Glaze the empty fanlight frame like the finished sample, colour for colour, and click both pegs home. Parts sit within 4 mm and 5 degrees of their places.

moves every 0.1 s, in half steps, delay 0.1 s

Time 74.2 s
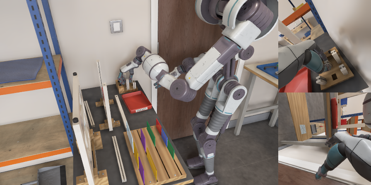C532 R542699605456568558421502438119t521486652i530630654m506630654e694644621 L471683588493600504596506526020t529464655i529430654m506416654e557649493

hold
L500486500
L498468498
L488446490
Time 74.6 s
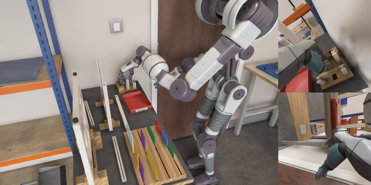C532 R542699605456568558421502438119t521486652i530630654m506630654e694644621 L471680588492600504596506526020t530464655i529430654m506416654e556649493

L478436476e474476483
L467432453
L457438435498502498500
L462456417
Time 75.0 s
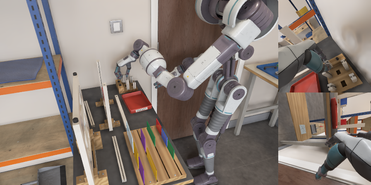C532 R542699605456568558421502438119t521486652i530630654m506630654e694644621 L465666579493600503597506525020t530464655i529430654m506416654e551644488

L466466407500504498500e491484428
L472474401500504498500e498486418
L474476399498504500500e502486420
L474482399498504500500e506486422
